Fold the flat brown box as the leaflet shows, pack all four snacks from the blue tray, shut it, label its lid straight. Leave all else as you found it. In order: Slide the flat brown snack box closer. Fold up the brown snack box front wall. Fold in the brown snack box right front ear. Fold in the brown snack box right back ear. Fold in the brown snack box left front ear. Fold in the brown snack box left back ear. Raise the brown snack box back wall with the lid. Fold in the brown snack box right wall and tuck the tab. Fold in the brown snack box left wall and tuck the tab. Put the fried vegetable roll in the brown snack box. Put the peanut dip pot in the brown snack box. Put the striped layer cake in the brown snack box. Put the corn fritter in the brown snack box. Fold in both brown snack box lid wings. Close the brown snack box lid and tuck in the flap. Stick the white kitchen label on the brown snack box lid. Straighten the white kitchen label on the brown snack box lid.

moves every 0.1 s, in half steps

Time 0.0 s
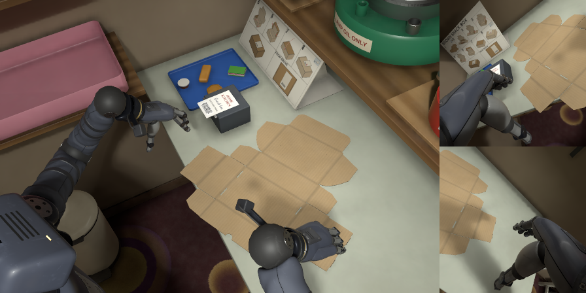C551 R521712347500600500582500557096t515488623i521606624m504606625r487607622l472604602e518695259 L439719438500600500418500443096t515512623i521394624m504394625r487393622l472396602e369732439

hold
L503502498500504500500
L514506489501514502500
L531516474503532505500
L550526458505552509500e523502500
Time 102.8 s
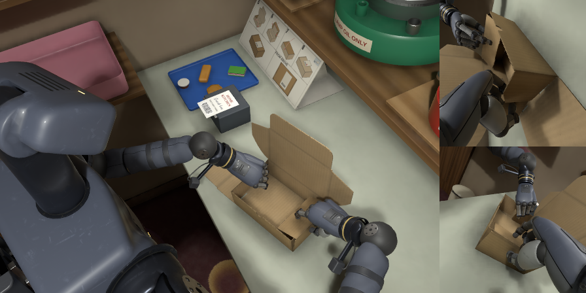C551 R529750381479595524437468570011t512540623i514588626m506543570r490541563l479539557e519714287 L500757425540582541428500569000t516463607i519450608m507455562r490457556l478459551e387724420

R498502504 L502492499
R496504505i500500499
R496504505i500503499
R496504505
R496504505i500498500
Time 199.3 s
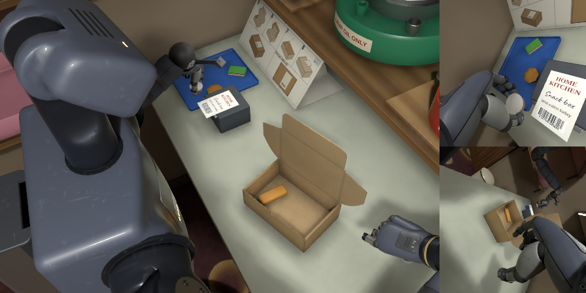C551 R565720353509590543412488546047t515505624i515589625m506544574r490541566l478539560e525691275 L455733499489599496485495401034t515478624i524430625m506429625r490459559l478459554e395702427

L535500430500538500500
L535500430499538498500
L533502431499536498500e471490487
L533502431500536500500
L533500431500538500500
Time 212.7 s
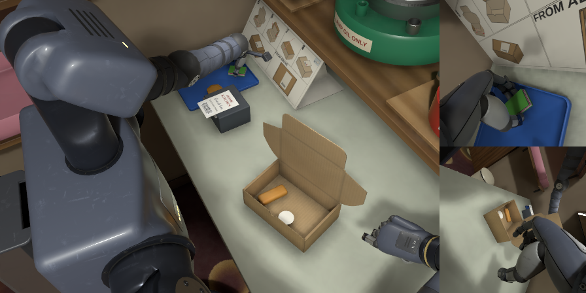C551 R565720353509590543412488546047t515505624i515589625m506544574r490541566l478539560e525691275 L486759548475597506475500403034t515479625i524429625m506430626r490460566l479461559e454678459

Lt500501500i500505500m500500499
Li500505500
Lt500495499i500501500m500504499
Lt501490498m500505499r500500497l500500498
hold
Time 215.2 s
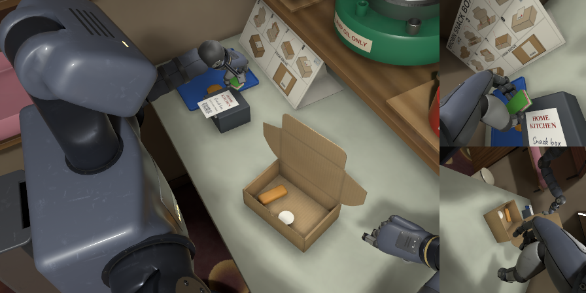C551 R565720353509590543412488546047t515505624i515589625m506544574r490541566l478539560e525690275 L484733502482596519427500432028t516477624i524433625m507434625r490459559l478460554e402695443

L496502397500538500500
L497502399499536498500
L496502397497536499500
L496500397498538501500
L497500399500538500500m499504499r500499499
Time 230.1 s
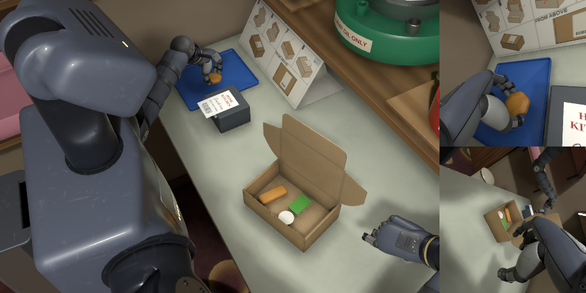C551 R565720353509590543412488546047t515505624i515589625m506544574r490541566l478539560e525691275 L466743525503600499455500411041t515481624i524426625m506425625r490459564l478461558e417705434

L506436471500504500500r500500501
L508456448498506501500
L512478423498506501500
L515492405500508500500
L517500396500510500500
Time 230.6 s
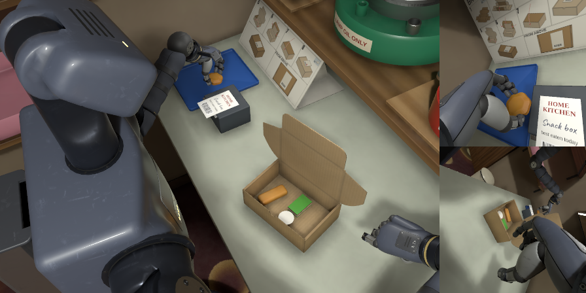C551 R565720353509590543412488546047t515505624i515589625m506544574r490541566l478539560e525691275 L468733509503600499450500413041t515481624i524426625m506425625r490459565l478461559e413709425

L518500395500510500500
L518502395497510499500
L517502396497510499500e470506439
L517500396500510500500e442492458
L517500396500510500500e433486470
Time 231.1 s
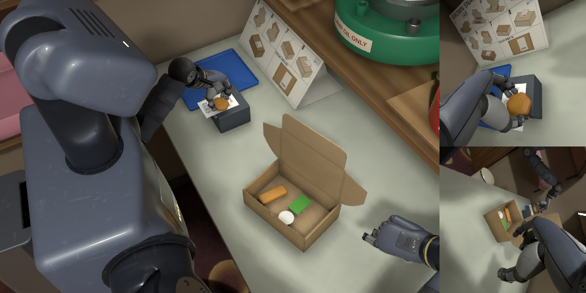C551 R565720353509590543412488546047t515505624i515589625m506544574r490541566l478539560e525690275 L473733483503600498443500418041t515481624i524426625m506425625r490459565l478461559e404711408

L515502397497510499500e439482476
L517502396497508499500e445480479
L518500395500508500500e452480482
L518500395500510500500e458480488
L519502397498510501500e472488484
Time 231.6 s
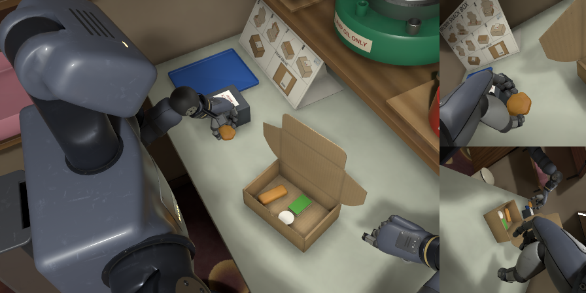C551 R565720353509590543412488546047t515505624i515589625m506544574r490541566l478539560e525691275 L478733451503600499435501424041t515481624i524426625m506425625r490459565l478461559e389706402

L523502402497510499500e485492490
L533502408497510499500e502502492
L545504412500510500500e520510506
L559506420500508500500e543520509
L570506427498508501500e560526518
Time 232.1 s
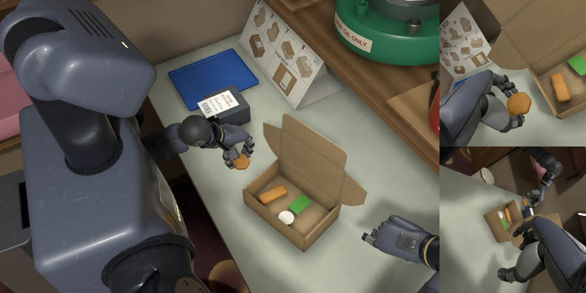C551 R565720353510590543412488546047t515505624i515589625m506544574r490541566l478539560e525691275 L488734426502600498429500430041t515481624i524426625m506425625r490459565l478461559e392708401

L578506432497508499500e576528513
L582506434500508500500e583526517
L583506433500508500500e590522525
L584506435499508498500e594514536
L583506436497508499500e596510531
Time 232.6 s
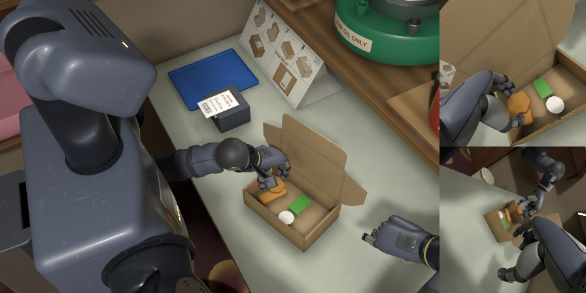C551 R565720353510590543412488546047t515505624i515589625m506544574r490541566l478539560e525691275 L511736407502600498424500435041t515481624i524426625m506425625r490459565l478461559e415714407

L583506436498508501500e600502526
L583506433500508500500e603494527
L578504439499506498500e598488527
L545502463499504498500e560490518
L514500489
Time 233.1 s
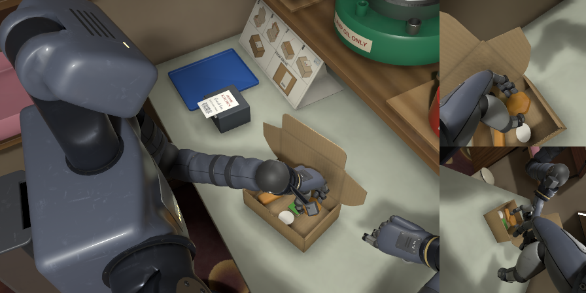C551 R565721353509590543412488546047t515505624i515589625m506544574r490541566l478539560e525691275 L530738391502600498420500439041t515481624i524426625m506425625r490459565l478461559e440713413

hold
hold
hold
hold
L500528500e496498512
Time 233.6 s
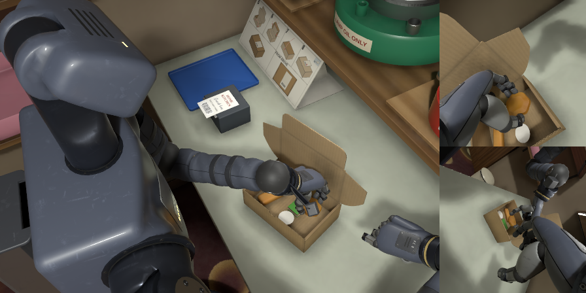C551 R565720353509590543412488546047t515505624i515589625m506544574r490541566l478539560e525691275 L530738391502600497420500440041t515481624i524426625m506425625r490459565l478461559e440713413

L497558499e489498513
L497568502
L498566501500502500500
L499558498
L499550498
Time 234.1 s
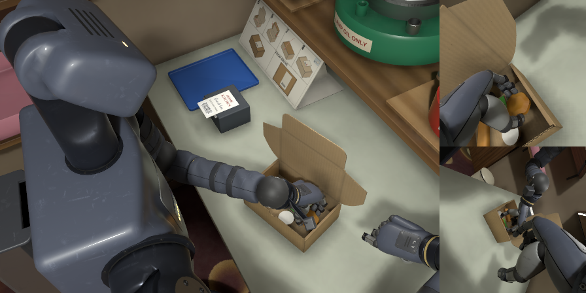C551 R565720353509590543412488546047t515505624i515589625m506544574r490541566l478539560e525691275 L530754392502600498420500440041t515481624i524426625m506425625r490459565l478461559e437713415

L499538498
L500528500
L500514500
hold
hold
hold
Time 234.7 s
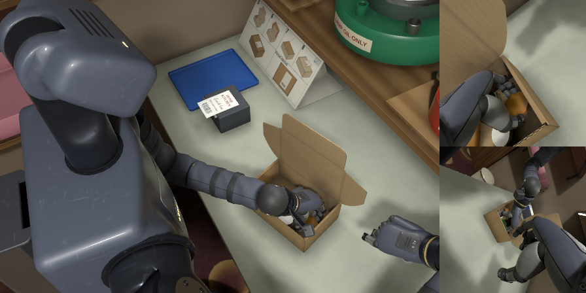C551 R565720353509590543412488546047t515505624i515589625m506544574r490541566l478539560e525691275 L530761391502600498420500440041t515481624i524426625m506425625r490459565l478461559e436713414

hold
Lt500502500i500497500m500498500
Lt500508500i500491500m500492500r500500501l501500501
Lt500511500i500488500m500489500
Lt500509500m500490500
Lm500493500
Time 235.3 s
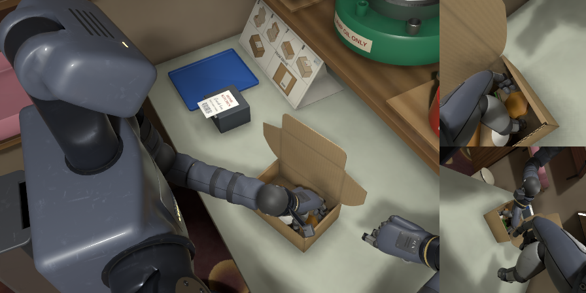C551 R565720353509590543412488546047t515505624i515589625m506544574r490541566l478539560e525691275 L530761391502600498420500440061t515491625i524415626m506415625r490459566l479461559e436713414

Lm500495500
hold
hold
Lm501500500
Lm500501500
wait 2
L500464500m500502500
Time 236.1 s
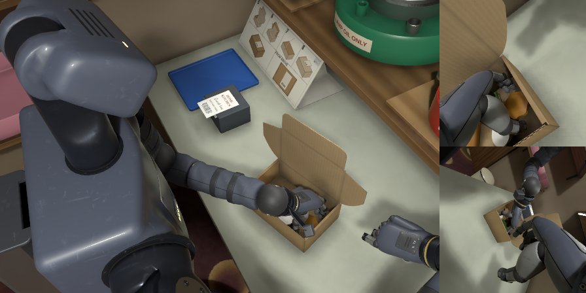C551 R565720353509590543412488546047t515505624i515589625m506544574r490541566l478539560e525691275 L530760391502600498420500440066t515493625i524414625m506411625r490459566l479461559e436713414

L500428500e511496510
L500412500e517496513
L498416501e520496509
L493424504500504500500
L489436509503510501500
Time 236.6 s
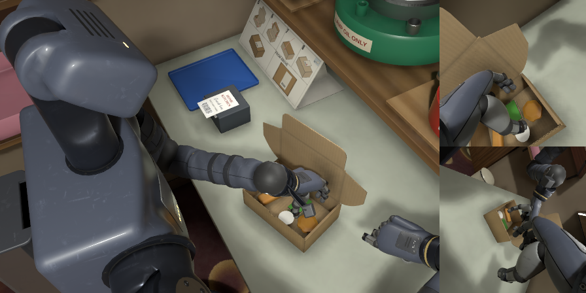C551 R565720353509590543412488546047t515505624i515589625m506544574r490541566l478539560e525691275 L529739392503600497419501441065t515493625i524414625m506413625r490459566l479461559e439712416

L477458516505520501500
L467476522505528501500
L460486527506534499500
L458488528506536499500
L457488526507536500500
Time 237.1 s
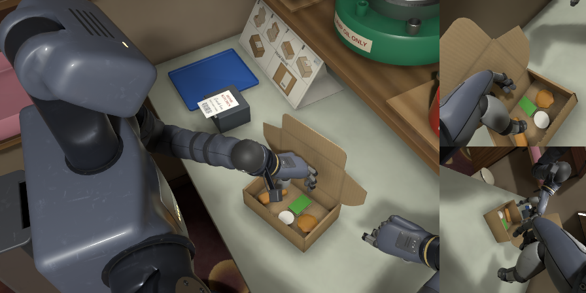C551 R565720353509590543412488546047t515505624i515589625m506544574r490541566l478539560e525691275 L519732399503600503405504468065t515493625i524414625m506413625r490459566l479461559e431708430

L457488526507534500500
L460488527509534499500
L460488527509534499500
L458490528507536500500e456440571
L458490528507536500500e456432571
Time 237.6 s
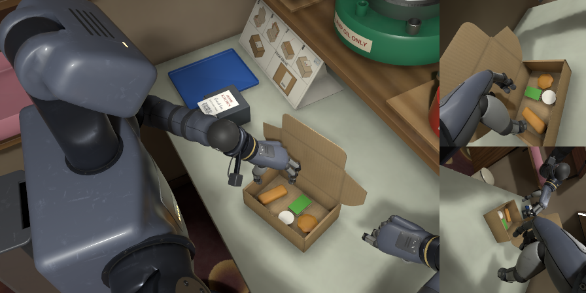C551 R565720353509590543412488546047t515505624i515589625m506544574r490541566l478539560e525691275 L508728406505599510400505502065t515493625i524414625m506413625r490459566l479461559e418696448

L458490528507534500500e458428565
L461490524506532499500
L476492515504520500500
hold
hold
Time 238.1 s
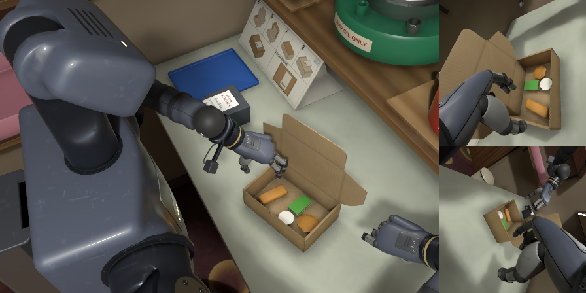C551 R565720353509590543412488546047t515505624i515589625m506544574r490541566l478539560e525691275 L501727411508599513402505520065t515493625i524414625m506413625r490459566l479461559e411682460

hold
L500500500
hold
hold
L498498501
hold
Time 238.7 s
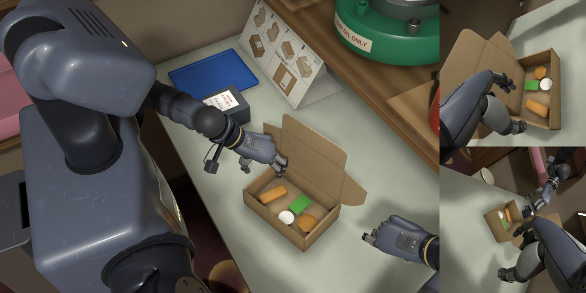C551 R565720353509590543412488546047t515505624i515589625m506544574r490541566l478539560e525690275 L501726411508599513402505520065t515493625i524414625m506413625r490459566l479461559e411682460

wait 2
Lt500501500i499499500m500501500
Lt500505501i498494501m499511498
Lt500511500i495487500m498533481
Lt500515499i494484499m499539463
Lt501513498i494488498m501528458
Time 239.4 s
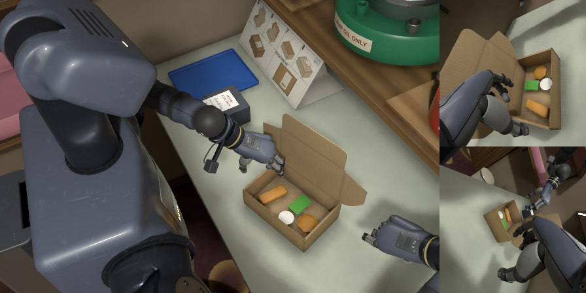C551 R565720353509590543412488546047t515505624i515589625m506544574r490541566l478539560e525690275 L501726411508599513402505520066t515504625i519401626m505446605r490459566l479461559e411682460

hold
Lm501503489
Lm501501494
Lt500501500m500500496
hold
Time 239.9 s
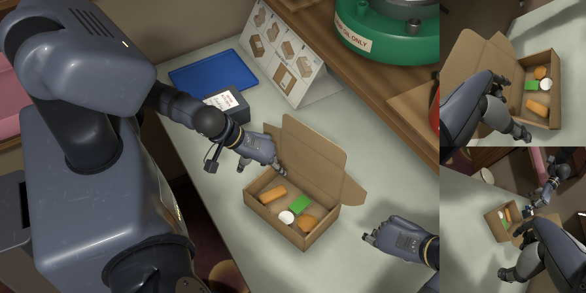C551 R565720353509590543412488546047t515505624i515589625m506544574r490541566l478539560e525690275 L501726411508599513402505520070t515512623i516396624m506457575r490459566l479461559e411682460

hold
hold
R501500497 L503500498500502500500 B500500501
R502500496 B499500503
R505500497500502500500 L504500500 B498500505
R505498497 L506500499 B497500507
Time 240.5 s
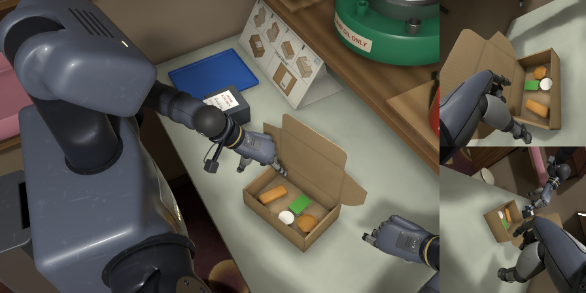C551 R565721354509590543412488545047t515505624i515589625m506544574r490541566l478539560e525690276 L501726411508599513402505520071t515512623i516396624m506456575r490459566l479461559e410682459

R506498494 L508500498500502500500 B497500509
R506500491500502500500 L511500495 B497500510
R509500488500504500500 L516500495500504500500 B496500511
R510500485500504500500 L519500493 B495500512
R510500482500504500500 L519500493500504500500 B495500514
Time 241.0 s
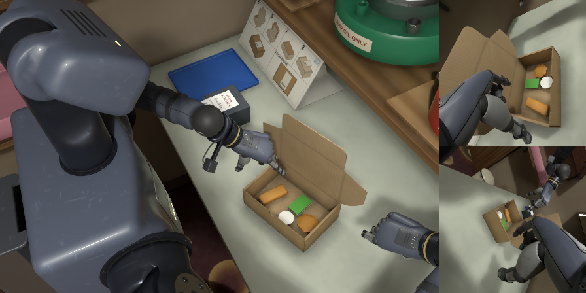C551 R565720355509590543411488544047t515505624i515589625m506544574r490541566l478539560e526690277 L500727412508599513402505519071t515512623i516396624m506456575r490459566l479461559e407685457

R512500481500504500500 L521500492499506498500 B495500516
R514500480500506500500 L525500492499506498500 B494500517
R514500477500506500500 L528500492500506500500 B494500518
R515500475500506500500 L529500490500506500500 B494500518
R517500471500508500500 L529498487500506500500 B493500519
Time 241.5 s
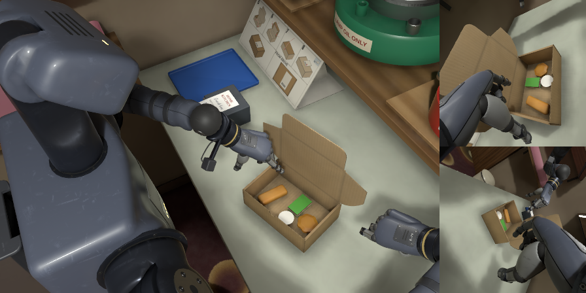C551 R564720357508590543411488543047t515505624i515589625m506544574r490541566l478539560e526689278 L500727413508599513402505518071t515512623i516396624m506456575r490459566l479461559e403688452

R517500471500508500500 L534500486500508500500 B492500521
R517498471500508500500 L534500486500508500500 B492500522
R519498470500508500500 L534498486500508500500 B492500523
R520500467500508500500 L536498485500508500500 B492500523
R520502464500508500500 L538500486500508500500 B492500523
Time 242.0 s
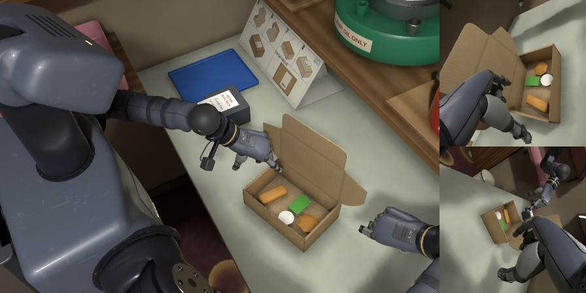C551 R564720358508590543410488542047t515505624i515589625m506544574r490541566l478539560e526688279 L499726413507599513402505517071t515512623i516396624m506456575r490459566l479461559e400692447

R522500463500510500500 L540500485500510500500 B492500523
R522500463500510500500 L541500482499510498500 B492500524
R519500463500510500500 L541500482499510498500 B491500525
R519500463500510500500 L539500483500510500500 B491500525
R521498461500510500500 L539498483500510500500 B491500524
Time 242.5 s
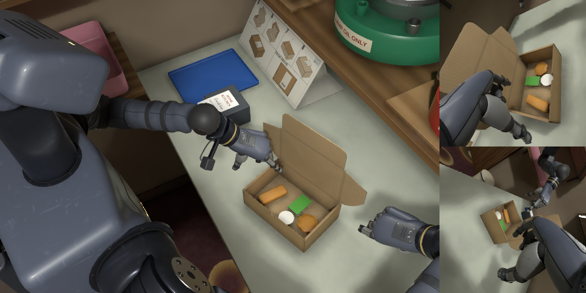C551 R564720358508590543410487543047t515505624i515589625m506544574r490541566l478539560e526687279 L498727414507599513402505517071t515512623i516396624m506456575r490459566l479461559e398694440

R521500461500508500500 L541498482500510500500 B492500524
R523500460500510500500 L541500482500510500500 B492500524
R522502463500510500500 L542500484500508500500 B492500524
R521500461499510498500 L539500483500508500500 B491500523
R519498463500508500500 L538500482499510498500 B492500522
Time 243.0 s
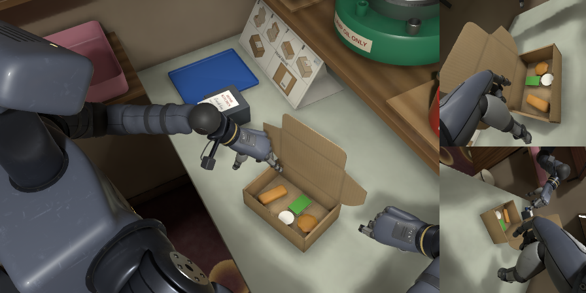C551 R564721358508590543410488543047t515505624i515589625m506544574r490541566l478539560e527686278 L499727414507599513402505517071t515512623i516396624m506456575r490459566l479461559e396695434

R518498461500508500500 L538498482501510497500 B492500522
R519500463500510500500 L537498484500508500500 B492500521
R519502465500510500500 L536500485500508500500 B493500520
R517500466500508500500 L535500484500508500500 B494500519
R517500466500508500500 L533500485500508500500 B494500518
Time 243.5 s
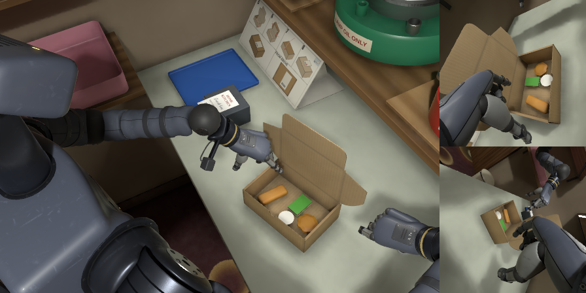C551 R564720357508590543411487543047t515505624i515589625m506544574r490541566l478539560e526684277 L499727413507599513402505518071t515512623i516396624m506456575r490459566l479461559e395694428

R516500469498508501500 L531500486500508500500 B494500517
R515500470498506501500 L528500485500508500500 B494500516
R513500471500506500500 L527498486499508498500 B494500514
R511500472500506500500 L525500487500506500500 B495500513
R511500475500506500500 L525500487500506500500 B496500512
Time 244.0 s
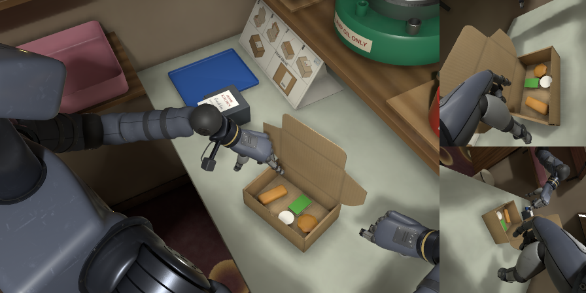C551 R564720356508590543411487544047t515505624i515589625m506544574r490541566l478539560e526683276 L500727412507599512402505519071t515512623i516396624m506456575r490459566l479461559e395693424

R513500478500506500500 L522498489 B497500510
R509500480500504500500 L518500491500504500500 B497500508
R507500481500504500500 L515500491500504500500 B497500507
R506498482499504498500 L513500490502504499500 B498500505
R503498486 L509498492 B499500503
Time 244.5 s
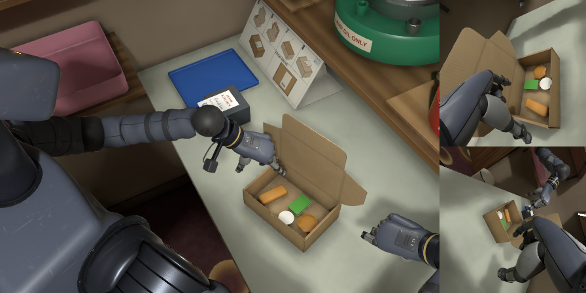C551 R564720354509590542412488545047t515505624i515589625m506544574r490541566l478539560e526682274 L501727411508599513402505520071t515512623i516396624m506456575r490459566l479461559e396693421

R503500489500502500500 L509500495500502500500 B499500502
R503502493 L507502496
R501500495500502500500 L502500496500502500500
R500500493 L502498496
hold
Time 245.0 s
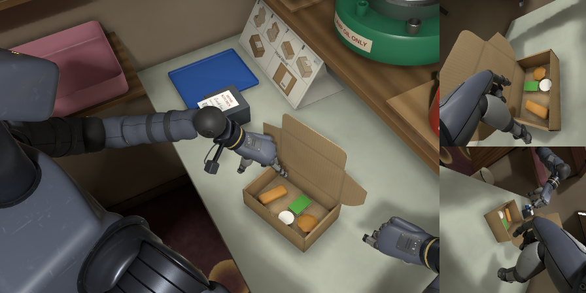C551 R565720352510590542412488546047t515505624i515589625m506544574r490541566l478539560e525681272 L502726410508599513402505521071t515512623i516396624m506456575r490459566l479461559e397692420

R500500500 L500500500
R500498500 L500500500
hold
R498500501 L498500501
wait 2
R498492539503492498500t500507500i500492500 L489494513504514495500t500492501i500507501
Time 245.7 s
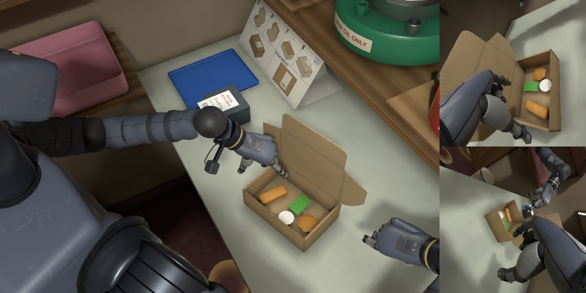C551 R565720352510590542412488546047t515505624i515589625m506544574r490541566l478539560e525681272 L502726410508599513402505521071t515512623i516396624m506456575r490459566l479461559e397692420

R496484575506484499500t500513500i500487500 L480488529506528491500t500487501i500512501
R495480592508480498500i500487500 L476486538506532491500t499486501i499511500
R495480592507480496500t499511500i500494500 L474486539506532491500i500506499
R496480589507480496500t499502500i500495500 L475486536508532490500t500496499i500508499
R497480579507482496500t500501500 L476486533508532490500t500497498i500511500
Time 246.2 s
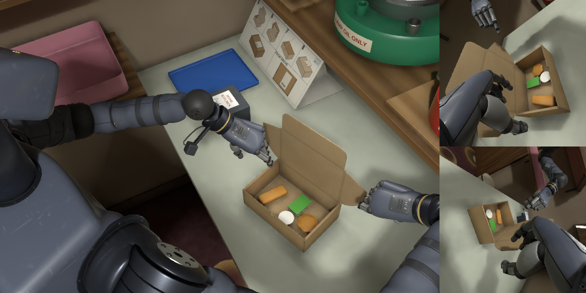C551 R563716375504587549405488529025t515519624i515575625m506544574r490541566l478539560e531682294 L496723419520597516413510548047t515496625i515412626m506456575r490459566l479461559e389687429

R497488549505490497500t500498500i500500501 L478486532508532490500t500491500i500511500
R499496517t501505499i501496499l501500499 L477486535505532490500t500490500i500511500
Rt500503500i500498500l501500500 L476486533505532490500t500489500i500505500
Rt500504500i500494499 L476484533508532490500t500491500i500505500
Rt501508499i501490498m500500497r500500497l500500498 L477486535508532490500t500502500
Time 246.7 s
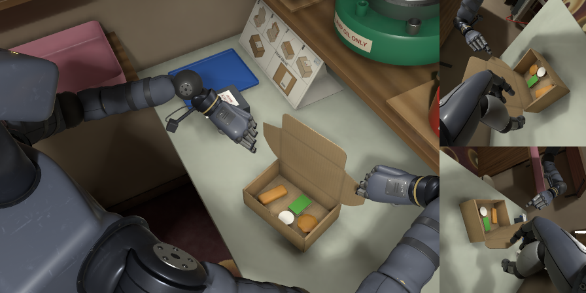C551 R563714382503586551404488525021t515522624i515571625m506544574r490541566l479539560e531681300 L490719428534593514433513573027t515483625i515425626m506457575r490459566l479461559e382682434

Rt500499500i500501500m500500501r500499500l500499500 L478488537508532490500t500497499i500510498m500500498r500500499l500500499
Rm500500501r500500501l500500501 L483488538508532490500t500499500i500501500m501500500r500501500l500501500
Rt499496501l500500501 L495488538506534491500t500492499i500505499m500500499r500500499
L516490542506534491500t500497500i500497501m500500501r500500501l500500501
L538492547506532491500t500498500
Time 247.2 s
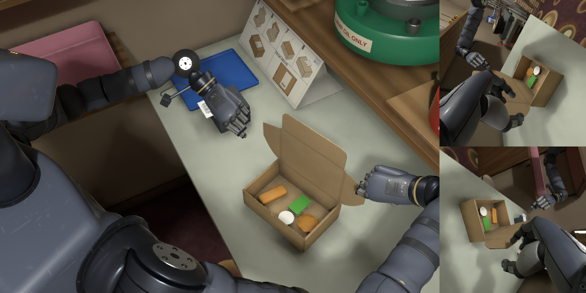C551 R563714382503586551404488525021t515521624i516572625m506544574r490540566l478539560e531681300 L489715439546589508460513591020t515479624i515431625m506457573r490460565l479461559e386679436

L552494548505530492500
L559496546505530492500
L542498531503520493500
L514498512
hold
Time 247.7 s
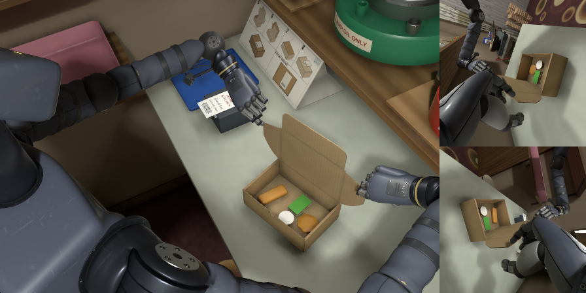C551 R564714381503586551404488525021t515521625i515572625m506544574r490540566l478539560e531681300 L501714447552585499480513597021t515479624i516428626m506457574r490460566l479461560e406671434

L494500501501500502500
hold
hold
hold
hold
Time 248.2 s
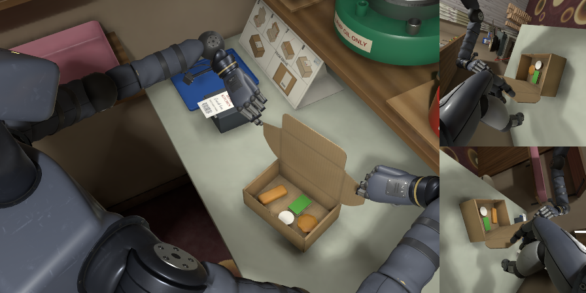C551 R563714382503586551404488525021t515521625i515572625m506544574r490540566l478539560e531681300 L500714448551586500480512597021t515479624i516428626m506457574r490460566l479461560e406671434

R482506520 L519506481501500497500
R464514541503500501500 L539514464
R460518545504502500500 L547518458501498497500
R467516539503508498500 L543516462501494497500
R476508522505520497500 L525508471502482496500e481522495
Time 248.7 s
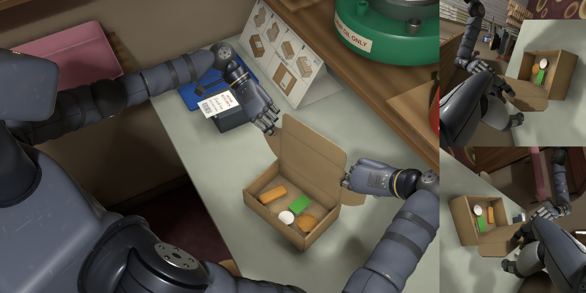C551 R557717389504585553404488526021t515521625i515572625m506544574r490540566l478539560e528685303 L508717441553585501479512597021t515479624i516428626m506457574r490460566l479461560e412673430

R483502506507532496500 L506500482505468492500e443530511
R486498497507536496500 L494500490504462491500e434534510
R486498497508536498500 L494498490502462492500e443532502
R488500500508536498500 L498500489503462493500
R490502499507538496500 L500500488504464495500
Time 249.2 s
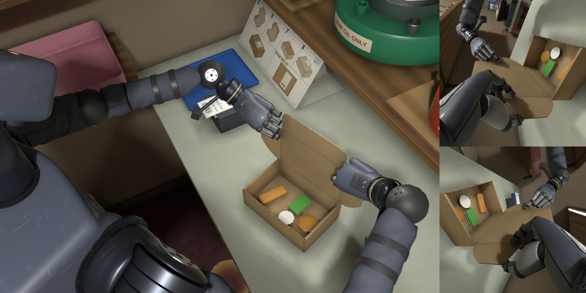C551 R553717391525581553418489556022t514521625i516572625m506544574r490540566l478539560e521692290 L510718437554581522449511585022t515479624i516428626m506457574r490460566l479461560e397681431

R490502499504538495500 L498500489504464495500i499499500
R487502498502536496500i499500500 L497500488504462495500
R488500500502536496500t502501499 L497500488502462496500t501498500
R488500500502538499500 L499500487501462497500i499499499
R489500502501538502500t503501500 L502500487498462501500t502498500
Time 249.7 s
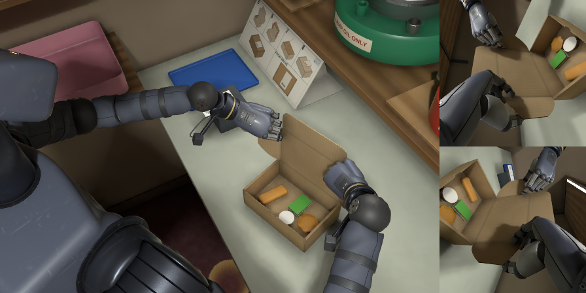C551 R551717390545579543442489581021t514521624i515572625m506544574r490540566l478539560e513698283 L509717434546578542423511563022t514479624i515428625m506457574r490460566l479461560e391686429

R488500503499538503500 L503500489497462502500
R486498504499538505500i499501500 L503498489494460501500
R484498505498538508500t502501500 L503498486492460502500t501496499i500501500r500500499l500500499
R478500506496536509500e451534539 L505500478490462503500t501492499i501506500m500500497r500500497l500500497
R473500509497532511500i499502501 L507500473489466505500l501500497
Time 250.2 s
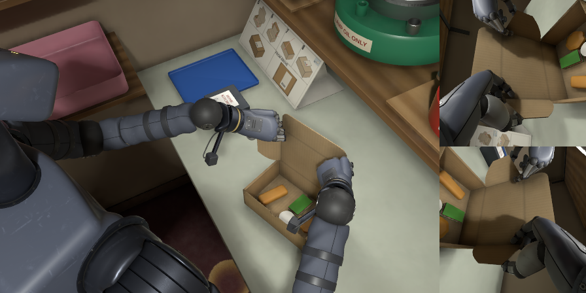C551 R547717391552582524474488596022t516521624i515572625m506544574r490540566l478539560e502706288 L509717431528582550406513531019t515477624i515429625m506457573r490460565l478461559e396695418

R481498507500520507500i500501500 L505498481493478504500t500502501i500498501m500500501r500500501l501500501
R492498502499508503500i501499500 Lt500505501l500500502
Lt500506500l500500502
Rt500502500 L500502500500500500500
hold
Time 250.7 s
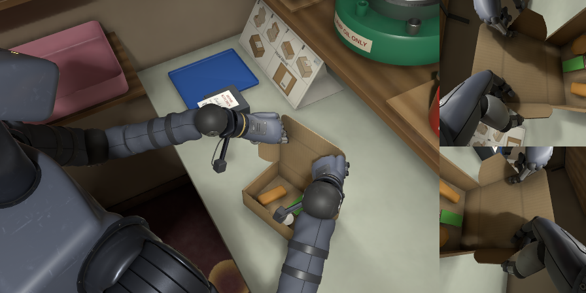C551 R544717391551584519483488598022t516521624i515572625m506544574r490540566l478539560e498708292 L510717428522584550403512522023t514480624i515427626m506457574r490460566l479461560e399697414

hold
Rt500502500
R497500499500496500500t499500500i500495500 L499502498500504500500i500506500
R493502497497490499500 L497502495499510503500
R492504495497484499500i500495500 L493502492499514503500i500506499
